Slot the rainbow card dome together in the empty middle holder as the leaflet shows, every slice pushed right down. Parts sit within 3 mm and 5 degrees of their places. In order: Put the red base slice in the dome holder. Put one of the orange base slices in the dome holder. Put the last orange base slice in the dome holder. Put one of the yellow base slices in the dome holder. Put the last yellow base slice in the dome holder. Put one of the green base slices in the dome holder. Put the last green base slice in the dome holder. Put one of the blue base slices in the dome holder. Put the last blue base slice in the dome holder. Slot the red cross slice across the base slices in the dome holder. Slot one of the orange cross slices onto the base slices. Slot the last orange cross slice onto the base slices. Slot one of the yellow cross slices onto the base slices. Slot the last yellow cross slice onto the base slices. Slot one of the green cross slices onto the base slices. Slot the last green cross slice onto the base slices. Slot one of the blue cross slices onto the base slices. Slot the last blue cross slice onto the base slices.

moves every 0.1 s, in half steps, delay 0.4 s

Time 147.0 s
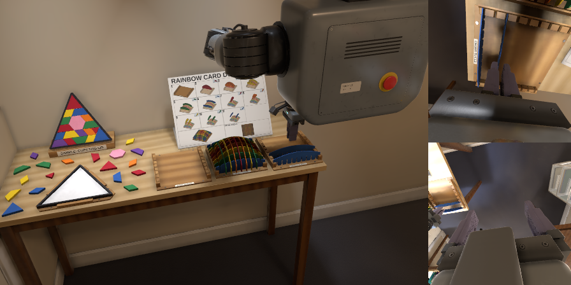C532 R658611604500600500597500523094e684521536 L568692554500600500478500598010e501593543

hold
L500502500
hold
L500500500
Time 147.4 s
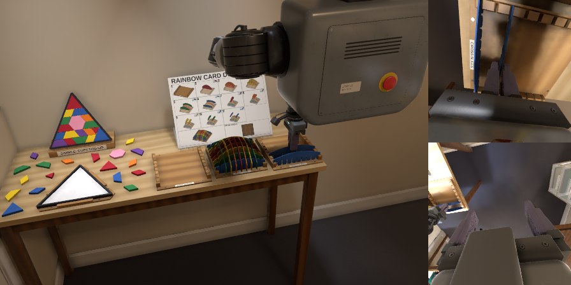C532 R658611604500600500597500523094e684521536 L569702554500600500479500598010e505599542

L499500502500500500490
hold
L500500500
hold
hold
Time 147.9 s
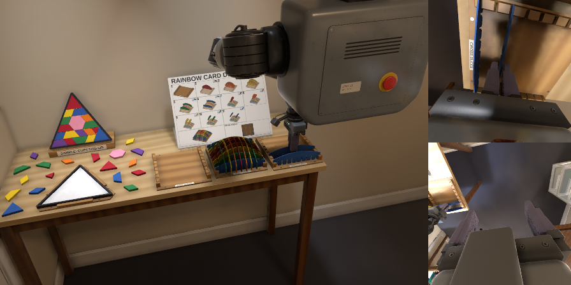C532 R658611604500600500597500523094e684521536 L569702554500600500479500598010e505599541

hold
L500490500
L500476500
L498450499
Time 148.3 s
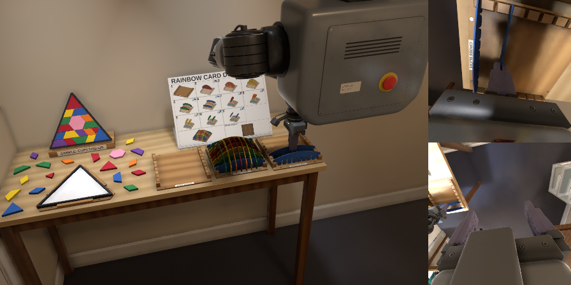C532 R658611604500600500597500523094e684521536 L569702554500600500479500598002e505599541

L496426498498502499500
L482412500498510499500e476428512
L462414499499522502500e463406510
L430430495499540502500
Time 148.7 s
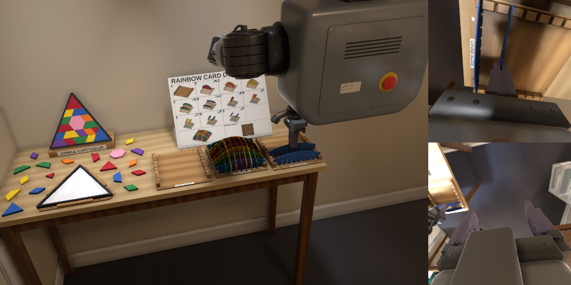C532 R658611604500600500597500523094e684521536 L569698554500600501478500598002e505598542

L401452491499558502500
L385474492500568500500
L380492492500570500500e396462457
Re499498502 L378500491500572500500e399476448
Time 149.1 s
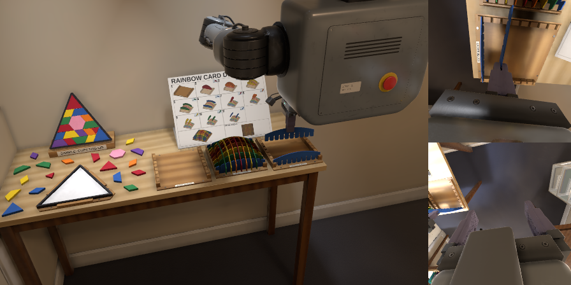C532 R658611604500600500597500523094e685521535 L563680554500600501491500600002e498583544

L378500493500572500500e403482439
L376502492499572502500
L378500491499572502500
L385500492500570500500
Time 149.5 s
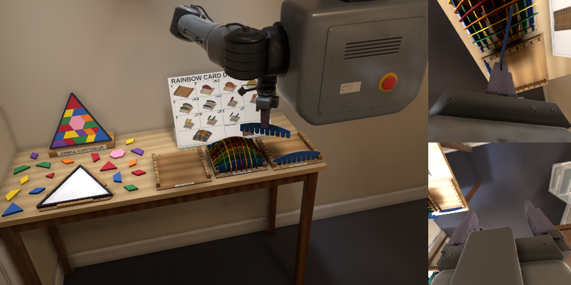C532 R658611604500600500597500523094e684521535 L538675552500600501542499591002e477573537

L393504494500566500500
L417518495500552500500
L441534496500536500500e468526461
L467546499502520501500e482544479
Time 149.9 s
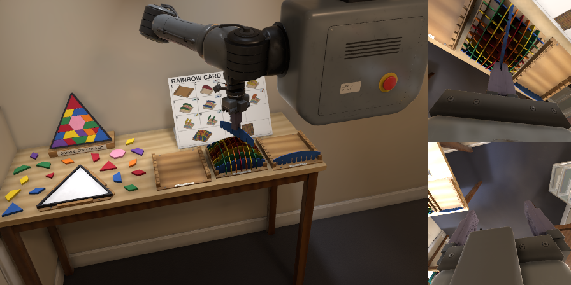C532 R658611604500600500597500523094e685521535 L514675550500600500579500561002e457568522

Re500500500 L487550500502508501500e497540496
L497536501
L500520500
L500508500
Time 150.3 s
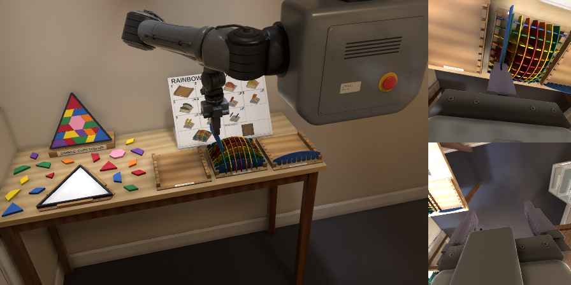C532 R658611604500600500597500523094e684521535 L494680549500600500597500524002e446570510

L502502501500500500500
hold
hold
L498508499
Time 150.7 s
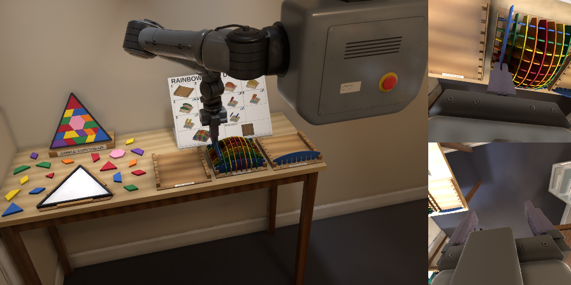C532 R658611604500600500597500523094e684521536 L493687549500600500598500522002e446576510

L498518499
L500530500
L500536500
L502528501
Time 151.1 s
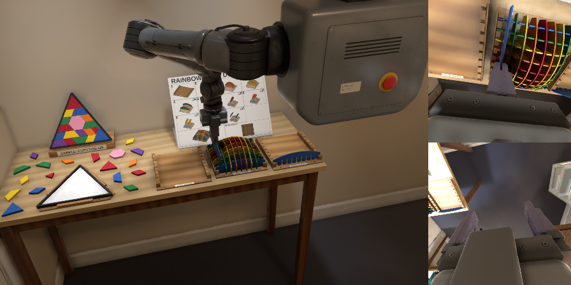C532 R658611604500600500597500523094e684521536 L493687549500600500598500522002e446576510

L501514498
L500504500
hold
hold
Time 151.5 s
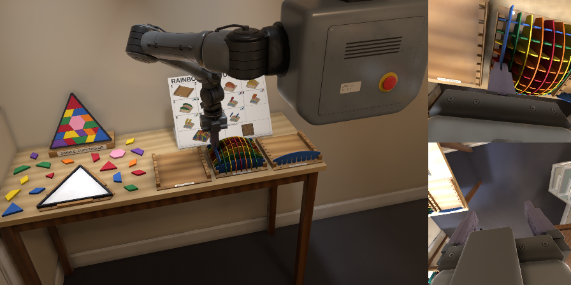C532 R658611604500600500597500523094e684521536 L493694549500600500598500522002e447579511

L500500500500502500510
L500500500500502500507
hold
hold
hold
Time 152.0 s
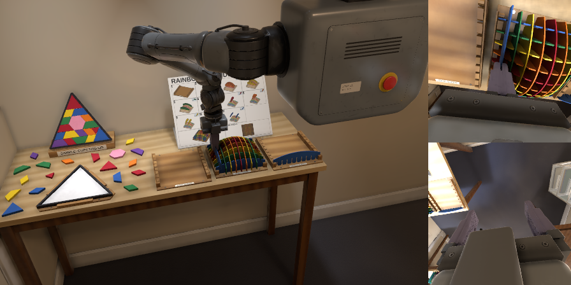C532 R658611604500600500597500523094e684521536 L493695549500600500598500522002e448580511

hold
hold
hold
hold
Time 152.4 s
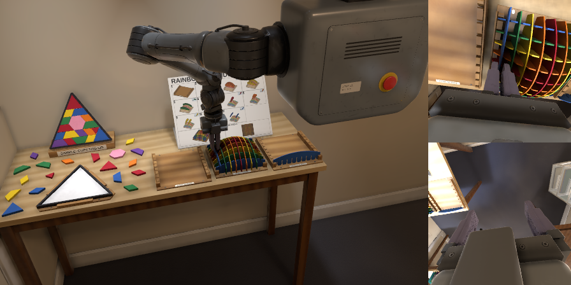C532 R658611604500600500597500523094e684521536 L493695549500600500598500521011e448580511

hold
L500492500500498500500
L500486500500492500503
L497486501500468500500
L498490499500442500500
L500496500500422500500e497508494
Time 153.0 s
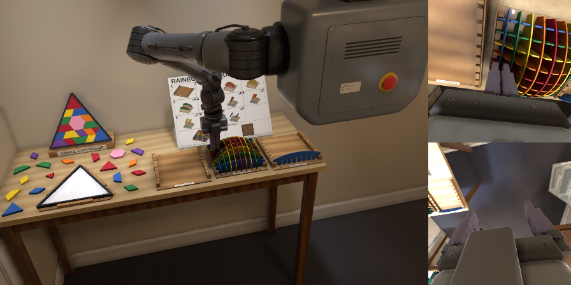C532 R658611604500600500597500523094e684521536 L493695549500600500598500521007e448580511

L500500500498410499500
L500500500498406499500
L498500499500404500500
L498500499500404500500e498508495
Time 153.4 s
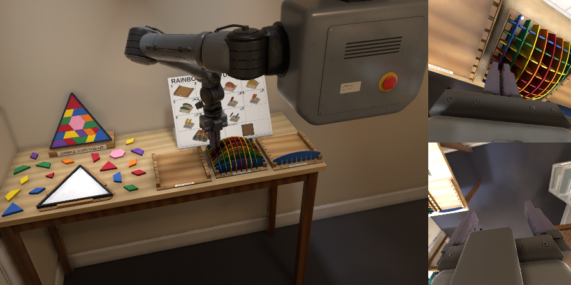C532 R658611604500600500597500523094e684521536 L493692549500600500586500551010e446580510

L500502500500408500500
L499506502500424500500
L498512499499446502500
L498522499499472502500
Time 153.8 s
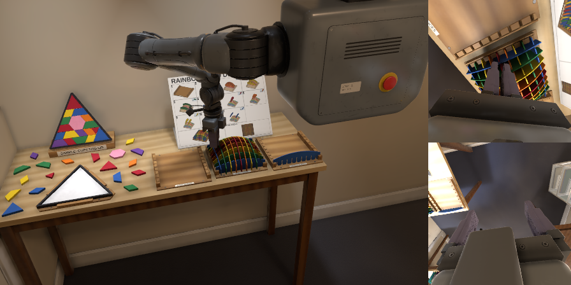C532 R658611604500600500597500523094e684521536 L493692549500600500530500595010e445584507

L502532501
L501526498
L500514500501500498500
hold
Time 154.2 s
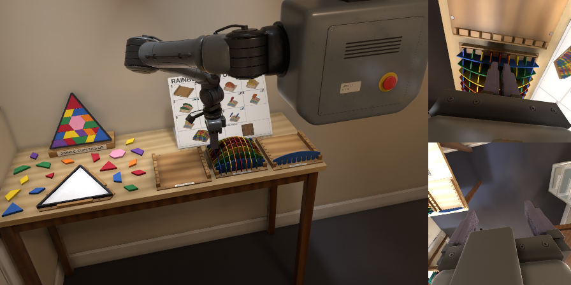C532 R658611604500600500597500523094e684521536 L492694549500600500480500598010e445586507

L500504500500500500500
hold
hold
L500492500
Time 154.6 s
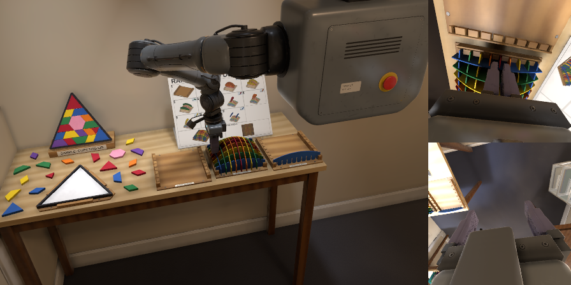C532 R658611604500600500597500523094e684521536 L492699549500600500478500598010e446589507

L500476500
L502452501
L507438499
L530452498e504476513
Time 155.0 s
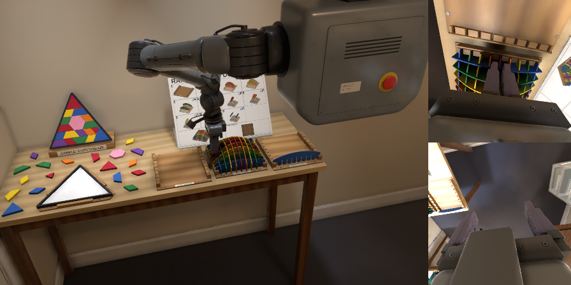C532 R658611604500600500597500523094e684521536 L492698549500600500478500598010e446589507

L558472496e519488532
L591488493e539504554
L613496491
L624500490
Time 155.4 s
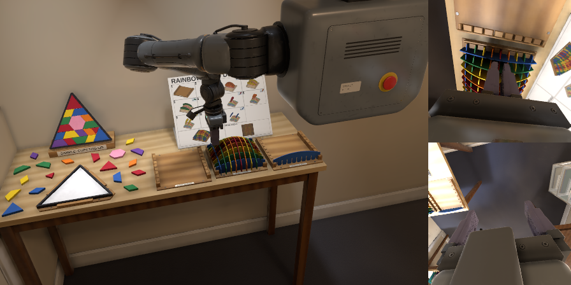C532 R658611604500600500597500523094e684521536 L494688548500600500478500598010e444585506

L627500489
L629500490e600500581
L626500491e609492577
L626500491e613496565
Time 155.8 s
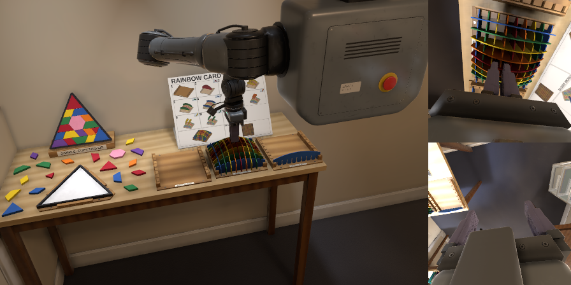C532 R658611604500600500597500523094e684521536 L515685547500600500479500598010e453585517

L625502488e620494555
L615502492e614498541
L599510491e598514524
L572532492
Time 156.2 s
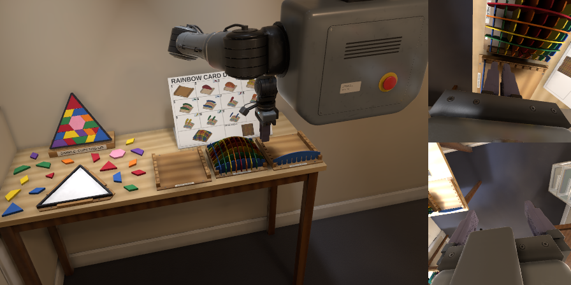C532 R658611604500600500597500523094e684521536 L544686545500600500479500598010e474587534

L545554496
L521564499
L506558501
L500538500
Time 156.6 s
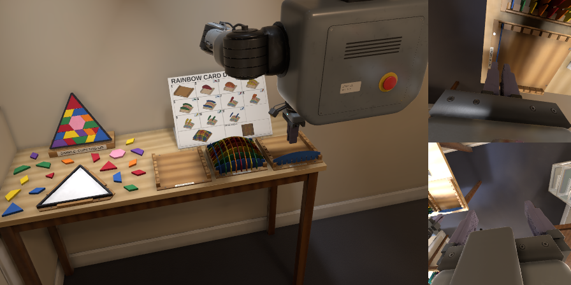C532 R658611604500600500597500523094e684521536 L565687543500600500479500598010e499588543

L498520499e498518495
Le496514495
hold
L500500500
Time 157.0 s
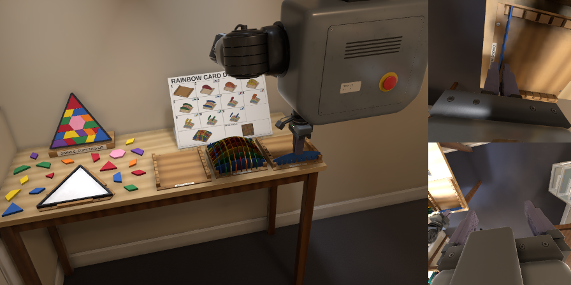C532 R658611604500600500597500523094e684521536 L572699543500600500479500598010e506597542

hold
L500500500500500500490
hold
L500500500
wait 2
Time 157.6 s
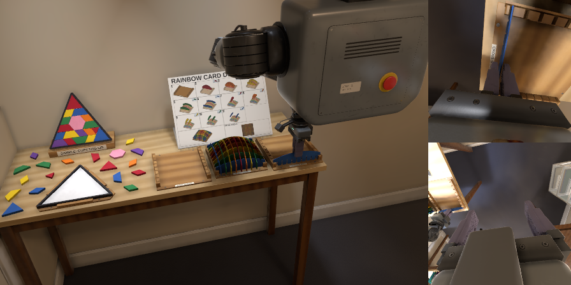C532 R658611604500600500597500523094e684521536 L572702542500600500479500598010e506599541

hold
L501490498
L501474498
L498448499
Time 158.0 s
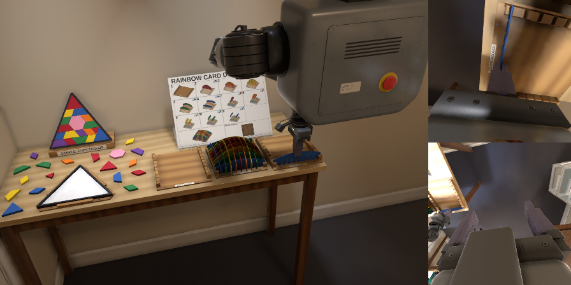C532 R658611604500600500597500523094e684521536 L572702543500600500479500598002e506599541

L497426501500504500500e493442514
L486428506498516499500e492422516
L474444511497530501500e479430510
L453468516499550502500
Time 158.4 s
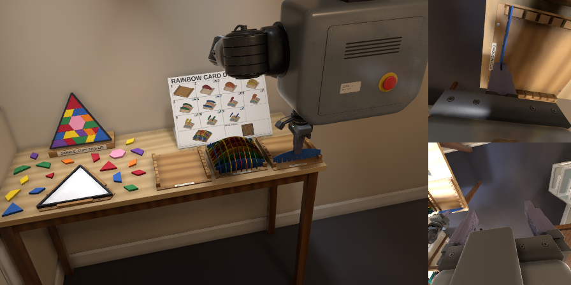C532 R658611604500600500597500523094e684521536 L572698543500600501478499598002e506598542

L439488522500570500500
L430498527500580500500e441480488
L427500528500584500500e442476486
L425502527500584500500
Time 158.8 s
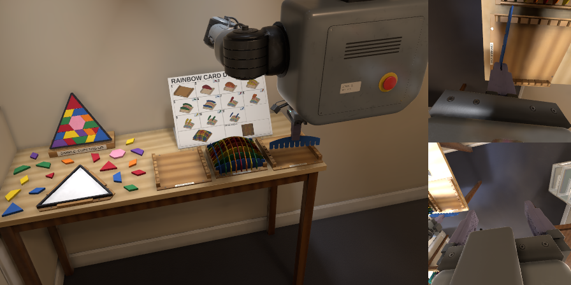C532 R658611604500600500597500523094e684521536 L569685544500600500491500600002e502584544

L425500527500584500500
L429500528500582500500
L433500526500578500500
L444500521500562500500e469470486
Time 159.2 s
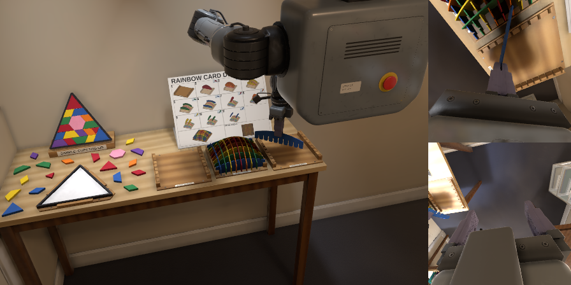C532 R658611604500600500597500523094e685521536 L552683550500600500554500584002e490578542

L460502516500546500500
L479506510501528498500
L490512502500512500500e491516495
L496516500
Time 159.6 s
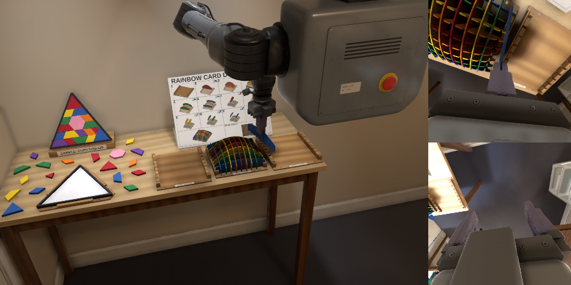C532 R658611604500600500597500523094e684521535 L536683556500600500592500539002e480571538

L500518500
hold
hold
hold
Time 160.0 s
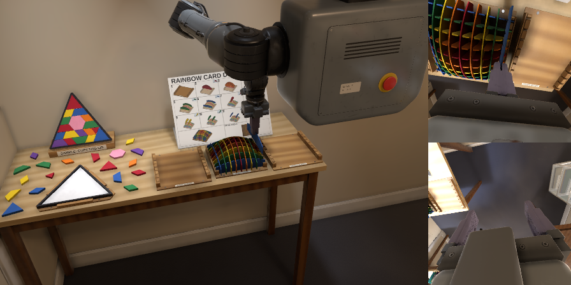C532 R658611604500600500597500523094e684521535 L532685557500600500598500522002e477570537

L500510500
L502520501
Re502500501 L503530499e498532499
L500536500e494546495
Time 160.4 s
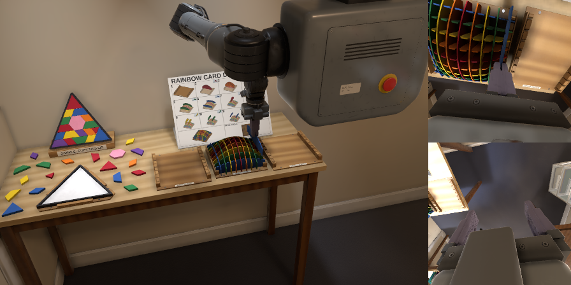C532 R658611604500600500597500523094e684521535 L532687557500600500598500522002e477572537

L498528499
L500514500
L500506500
hold
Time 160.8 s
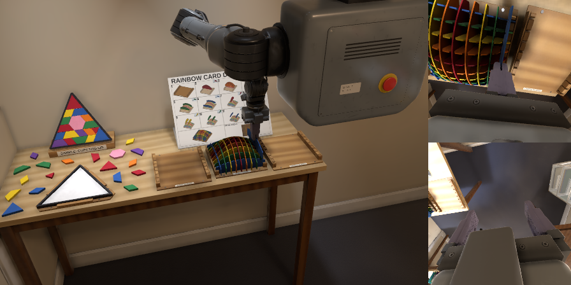C532 R658611604500600500597500523094e684521535 L532692557500600499598500522002e478576537

hold
L500500500501500498510
L500500500501500498507
L500500500500500500500
